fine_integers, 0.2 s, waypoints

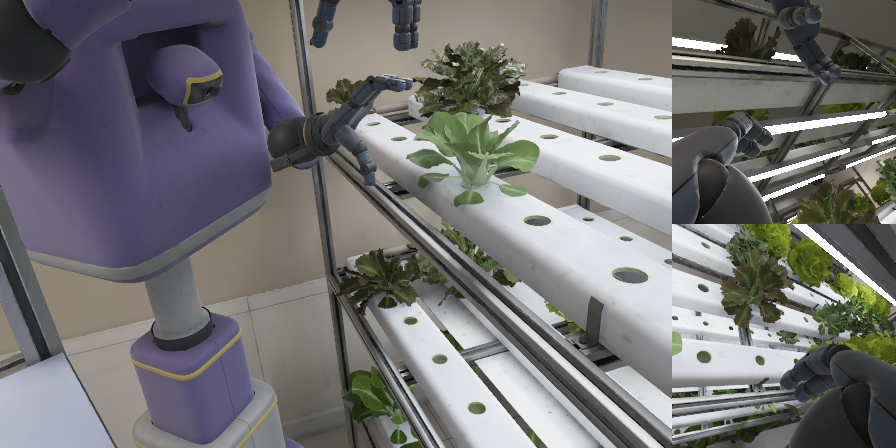R 569 -137 1514, -5 -4 -100, 100 -3 -5, 83, tips 17 -11 104, 26 92 107, 7 92 107. L 537 -12 1367, 91 -16 -38, -39 -5 -92, 83, tips 17 31 91, 26 -113 92, 7 -113 92. Camera 836 -659 1565, -48 78 -41, 87 48 -11
56889,-13677,151352,-22502,-21842,1000,8260,1667,-1082,10422,2632,9175,10657,718,9175,10657,53736,-1210,136719,-14909,15704,-11659,8260,1671,3090,9052,2632,-11311,9188,718,-11311,9188

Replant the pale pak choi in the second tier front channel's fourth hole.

56922,-13681,151335,-22499,-21848,1009,8260,1666,-1081,10422,2632,9174,10657,718,9174,10657,51233,1358,135141,-14706,13988,-11074,8260,1668,3141,8999,2632,-11320,9182,718,-11299,9186
